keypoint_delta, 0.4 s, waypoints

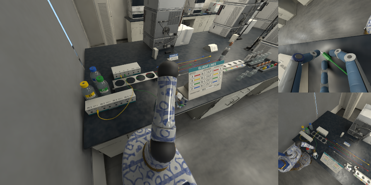R 390 702 472, 63 74 -21, -71 67 22, 29, tips 0 -22 147, 20 11 147, -20 11 147. Base. Camera 723, 0 75 66, 100 0 0

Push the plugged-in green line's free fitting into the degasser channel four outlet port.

R499504499497503502504497500t500503500i497499500m502499500 B500500500
